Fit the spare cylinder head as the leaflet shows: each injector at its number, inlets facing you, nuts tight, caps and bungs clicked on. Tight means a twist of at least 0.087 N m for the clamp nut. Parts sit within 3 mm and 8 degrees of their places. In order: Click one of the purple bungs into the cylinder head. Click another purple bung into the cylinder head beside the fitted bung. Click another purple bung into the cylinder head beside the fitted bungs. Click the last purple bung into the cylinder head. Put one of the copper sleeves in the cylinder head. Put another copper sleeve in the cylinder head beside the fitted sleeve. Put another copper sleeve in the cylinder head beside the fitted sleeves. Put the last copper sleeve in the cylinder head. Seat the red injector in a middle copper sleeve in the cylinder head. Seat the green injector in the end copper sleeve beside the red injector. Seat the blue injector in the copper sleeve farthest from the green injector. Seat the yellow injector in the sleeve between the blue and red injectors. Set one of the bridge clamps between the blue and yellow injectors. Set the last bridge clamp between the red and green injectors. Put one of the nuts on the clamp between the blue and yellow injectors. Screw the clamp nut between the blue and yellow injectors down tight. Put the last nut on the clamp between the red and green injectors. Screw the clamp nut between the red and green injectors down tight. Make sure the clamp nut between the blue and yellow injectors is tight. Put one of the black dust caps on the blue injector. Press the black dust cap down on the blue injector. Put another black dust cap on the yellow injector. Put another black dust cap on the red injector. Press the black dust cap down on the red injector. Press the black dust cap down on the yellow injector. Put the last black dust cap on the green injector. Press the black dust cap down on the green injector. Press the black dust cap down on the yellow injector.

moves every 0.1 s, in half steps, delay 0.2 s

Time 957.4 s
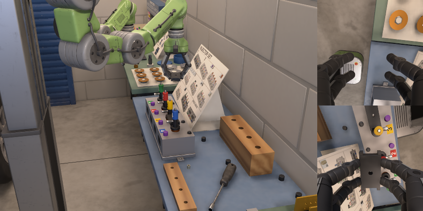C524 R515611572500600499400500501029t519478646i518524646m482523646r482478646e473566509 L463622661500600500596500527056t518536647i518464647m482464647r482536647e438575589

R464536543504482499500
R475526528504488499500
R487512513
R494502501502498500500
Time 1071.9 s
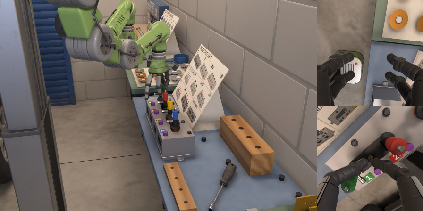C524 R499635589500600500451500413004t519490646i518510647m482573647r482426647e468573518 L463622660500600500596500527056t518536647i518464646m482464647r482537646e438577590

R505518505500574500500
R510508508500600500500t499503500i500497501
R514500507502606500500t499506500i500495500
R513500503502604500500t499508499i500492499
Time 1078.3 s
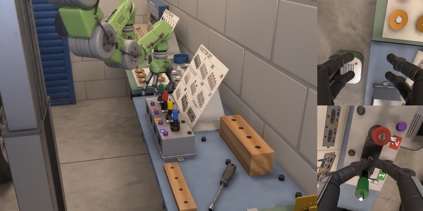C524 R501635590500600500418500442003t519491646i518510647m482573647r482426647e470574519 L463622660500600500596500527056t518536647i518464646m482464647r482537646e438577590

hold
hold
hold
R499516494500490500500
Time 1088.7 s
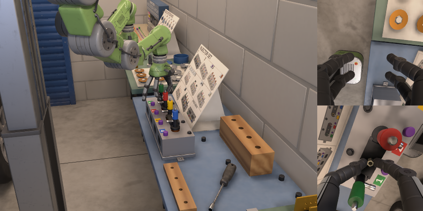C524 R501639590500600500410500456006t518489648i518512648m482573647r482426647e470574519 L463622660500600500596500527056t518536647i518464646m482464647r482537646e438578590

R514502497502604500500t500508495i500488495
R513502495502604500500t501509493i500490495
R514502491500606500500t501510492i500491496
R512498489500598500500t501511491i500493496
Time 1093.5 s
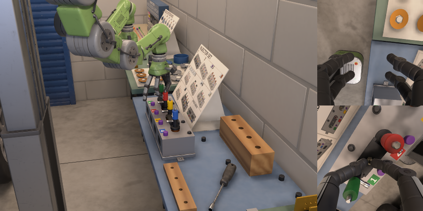C524 R500638589501600500427500432005t519489647i518510646m482573647r482426647e469574519 L463621660501600500596499527056t518536647i518464646m482464647r482537646e438578590

R514502499502604500500t499507498i500495500
R513502495502604500500t500508498i500494499
R513504495502606500500t501509498i500493497
R515504493500606500500t502510496i500494496
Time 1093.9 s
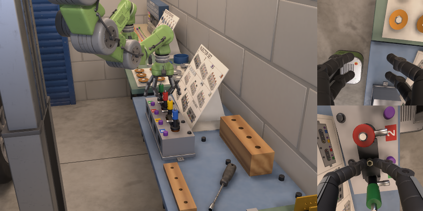C524 R503639590500600500400500502006t517489647i518511648m482573647r482426647e471574520 L463622660500600500596500527056t518536647i518464646m482464647r482537646e438578590

R512502489500598500500t502511495i500496497
R505488493500560500500t502512494i500495497
R495474497500510500500t501511494i500493496
R488474503502450500500t499500500i500496499
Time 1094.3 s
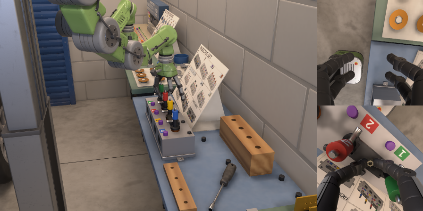C524 R507639589500600500425500567005t519491647i518512647m482573647r482426647e472575520 L463622660500600500596500527056t518536647i518464646m482464647r482537646e438578590

R481486506502404500500t497497501i500495499
R480496502500382500500t498494503i500499501
R482498500500378500500t500498501i500500501
R483500496500380500500i500502500
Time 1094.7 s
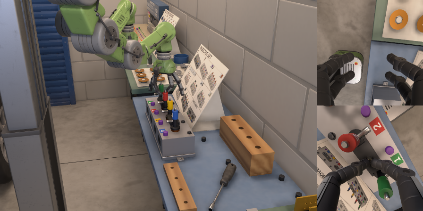C524 R504636590500600500404500528001t518491646i518508646m482573647r482426647e471574520 L463622660500600500596500527056t518536647i518464646m482464647r482537646e438578590

R482500492500380500500i500501500
R483498487502378500500i500501500
R484500485502384500500
R489514488500418500500
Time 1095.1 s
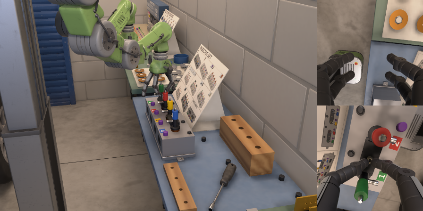C524 R501636590500600500418500442002t518491647i518509646m482573647r482426647e470574519 L463622660500600500596500527056t518536647i518464646m482464647r482537646e438578590

R494526493500464500500
R502520502500526500500
R506514507500576500500
R510502510500600500500t500503499i500495499
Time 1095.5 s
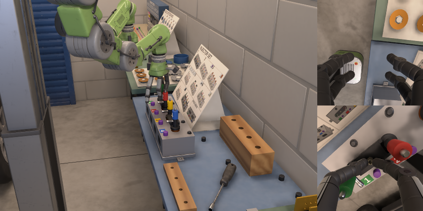C524 R499639588500600500453500412007t518489647i518512647m482573647r482426647e468575517 L463622660500600500596500527056t518536647i518464646m482464647r482537646e438578590

R511502506500606500500t500504498i500493498
R513502503500606500500t500506497i500491497
R515502501500606500500t500507497i500489497
R516502497500608500500t500508497i500488496
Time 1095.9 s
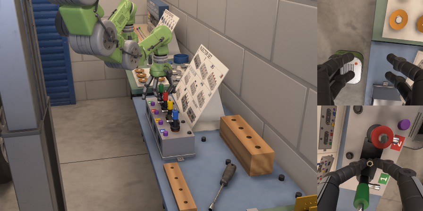C524 R502639590500600500407500464006t518489647i518511647m482573647r482426647e470574519 L463622660500600500596500527056t518536647i518464646m482464647r482537646e438578590

R515502495502608500500t500509497i500488496
R514502491502606500500t500510496i500487495
R512500489500598500500t501512496
R505486493500560500500
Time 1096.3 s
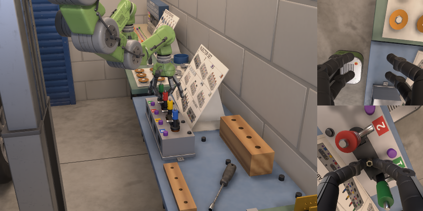C524 R506639590500600500412500548005t518489647i518510647m482573647r482426647e472575520 L463622660500600500596500527056t518536647i518464646m482464647r482537646e438578590

R499474496500510500500
R490474502500450500500
R483484506502404500500t499501499i500498499
R480498502500382500500t499496501i500503500
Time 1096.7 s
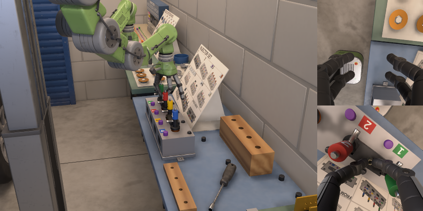C524 R507637589500600500423500563000t519494646i518507646m482573647r482426647e472575520 L463622660500600500596500527056t518536647i518464646m482464647r482537646e438578590

R482498500500378500500t499496501
R481498496500378500500
R482500492500378500500
R483500487502380500500
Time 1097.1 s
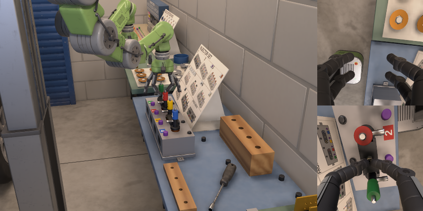C524 R503636590500600500401500483002t518491647i518509646m482573647r482426647e471574520 L463622660500600500596500527056t518536647i518464646m482464647r482537646e438578590

R484500485502386500500
R489514488500418500500
R496526493500462500500
R502520502500524500500i500500501
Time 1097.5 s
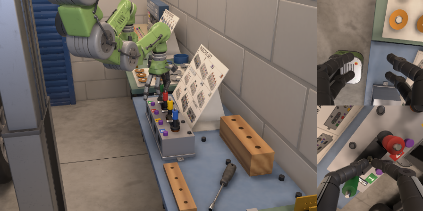C524 R499637588499600500451500413003t518491647i518510646m482573647r482426647e468575517 L463622660500600500596500527056t518536647i518464646m482464647r482537646e438578590

R507514505500576500500t501501500
R510502510500602500500t501504499i500495500
R511502506500606500500t502505498i500492499
R513504503500606500500t501506497i500490498
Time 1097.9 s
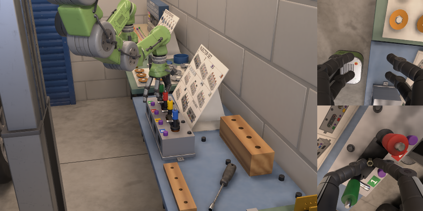C524 R500639589500600500427500432008t518489647i518512647m482573647r482426647e469575518 L463622660500600500596500527056t518536647i518464646m482464647r482537646e438578590

R514504499500606500500t501507497i500488497
R516504497500606500500t500509496i500488496
R515504493500606500500t499510496i500488495
R514504491502606500500t498512495i500490495
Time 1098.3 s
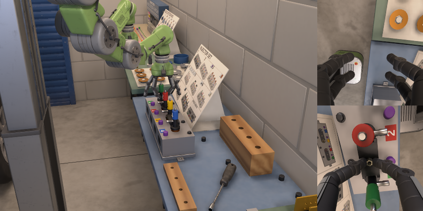C524 R503639591500600500400500502005t519488647i518510648m482573647r482426647e471574520 L463622660500600500596500527056t518536647i518464646m482464647r482537646e438578590

R512500489502598500500t497514494i500491495
R506486490500560500500t498515494i500492496
R499474496500510500500
R491474504500450500500t503500500i500497499
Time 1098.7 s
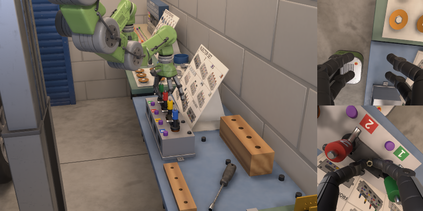C524 R507639589500600500425500566005t517490647i518511647m482573647r482426647e472575520 L463622660500600500596500527056t518536647i518464646m482464647r482537646e438578590

R483488506500404500500t505495502i500496499
R478498503500384500500t503493502i500499500
R480498500502380500500t500497501i500501501
R483498496502378500500t498500500i500502501
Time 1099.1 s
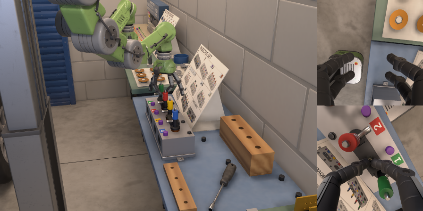C524 R504636590500600500404500528001t520491647i518508646m482573647r482426647e472574520 L463622660500600500596500527056t518536647i518464646m482464647r482537646e438578590

R484498491500378500500
R483498487500378500500i500501500
R485498487500388500500
R490500490500428500500
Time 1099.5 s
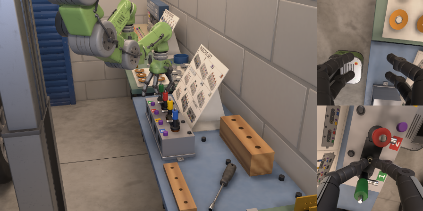C524 R501636589500600500425500433003t518490647i518509647m482573647r482426647e469574518 L463622660500600500596500527056t518536647i518464646m482464647r482537646e438578590

hold
hold
R500498498
R499500496500498500500
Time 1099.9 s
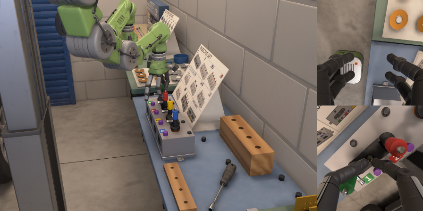C524 R499636588499600500450500413003t518490647i518510647m482573647r482426647e468574517 L463622660500600500596500527056t518536647i518464646m482464647r482537646e438578590

R499512494502490500500
R497524495502490498500
R500520500500530498500
R505514505500576500500i500498500
R510506508500600502500t500504499i500495499
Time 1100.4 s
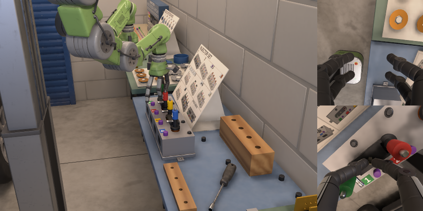C524 R499638588500600501454501411005t518490647i518511647m482573647r482426647e468575517 L463622660500600500596500527056t518536647i518464646m482464647r482537646e438578590

R512502508500604502500t501506498i500492498
R513502503500604500500t501507497i500491498
R514502499500604500500t501508497i500489497
R514502497500606500500t501508496i500488496
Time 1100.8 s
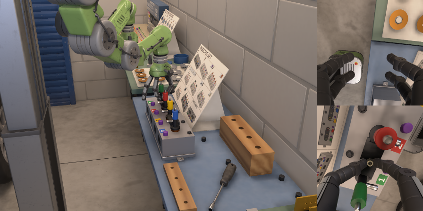C524 R502639590500600500407500464006t518489647i518511647m482573647r482426647e470574520 L463622660500600500596500527056t518536647i518464646m482464647r482537646e438578590

R513502495500606500500t500509495i500488495
R514502491500606500500t500510495
R512498489502598500500t499512494i500488494
R506486490502558500500
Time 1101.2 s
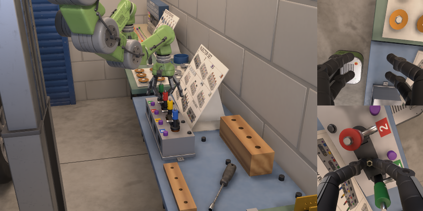C524 R505639590500600500405500530005t519489647i518510647m482573647r482426647e472574521 L463622660500600500596500527056t518536647i518464646m482464647r482537646e438578590

R499474496500508500500
R490474502500450500500t501501501i500498500
R485486505500404498500
R480498502500382498500i500502501
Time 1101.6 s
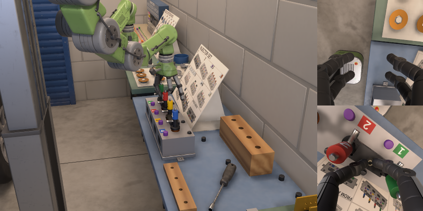C524 R507637589500600500426500567000t518493644i518509646m482573647r482426647e472575520 L463622660500600500596500527056t518536647i518464646m482464647r482537646e438578590

R480498500500378500500
R480500494500378500500i500501500
R482500492500378500500
R483500487500380500500
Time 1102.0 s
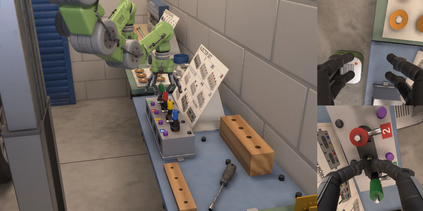C524 R503636590500600500401500483002t519491647i518509647m482573647r482426647e470574519 L463622660500600500596500527056t518536647i518464646m482464647r482537646e438578590

R485500487500386500500
R489514488500418500500
R494524493500462500500
R502520500500524500500
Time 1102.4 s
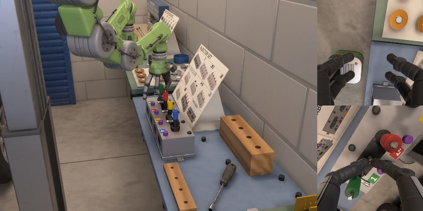C524 R500636589500600500441500420002t519491647i518509647m482573647r482426647e469574518 L463622660500600500596500527056t518536647i518464646m482464647r482537646e438578590

R507514505500576500500t499500499
R512506508500602500500t499503498i500495499
R511502506500606500500t499504497i500493498
R513502503500606500500t499505497i500491498
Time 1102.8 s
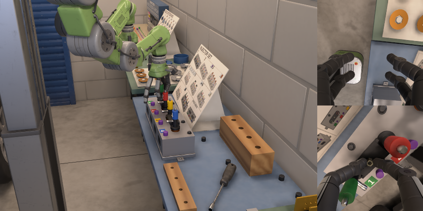C524 R500639589500600500427500431007t518489647i518512647m482573647r482426647e469575519 L463622660500600500596500527056t518536647i518464646m482464647r482537646e438578590

R515502501502606500500t500507497i500490497
R514502499502608500500t501508497i500489496
R515502495502608500500t502510497
R515502493500606500500t502512497i500489495
